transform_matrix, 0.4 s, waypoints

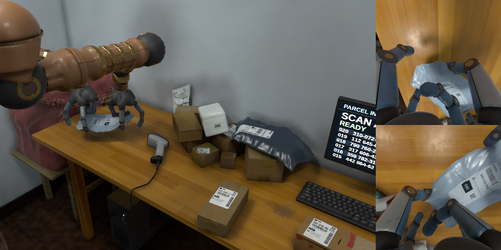R 692 107 82, -5 3 -100, 71 70 -1, 99, tips 0 -29 180, -26 0 113, 0 90 179, -77 0 179. L 619 270 80, 3 -4 -100, 71 70 -1, 99, tips 0 36 179, 90 0 179, 0 -82 182, 26 0 113. Camera -268 -990 875, 70 52 -49, 60 -80 0
right matrix: -0.701 0.712 -0.047 0.692 0.711 0.702 0.031 0.107 0.055 -0.012 -0.998 0.082; gripper: 0.099; thumb: 0.000 -0.029 0.180; index: -0.026 0.000 0.113; middle: 0.000 0.090 0.179; ring: -0.077 0.000 0.179
left matrix: -0.700 0.714 0.028 0.619 0.713 0.700 -0.043 0.270 -0.050 -0.010 -0.999 0.080; gripper: 0.099; thumb: 0.000 0.036 0.179; index: 0.090 0.000 0.179; middle: 0.000 -0.082 0.182; ring: 0.026 0.000 0.113

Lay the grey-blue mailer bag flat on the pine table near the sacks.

right matrix: -0.701 0.712 -0.038 0.694 0.711 0.702 0.037 0.110 0.053 -0.001 -0.999 0.040; gripper: 0.084; thumb: 0.000 -0.027 0.179; middle: 0.000 0.087 0.179
left matrix: -0.703 0.711 0.035 0.621 0.710 0.703 -0.039 0.275 -0.052 -0.003 -0.999 0.037; gripper: 0.085; thumb: 0.000 0.035 0.179; middle: 0.000 -0.079 0.182; ring: 0.025 0.000 0.113
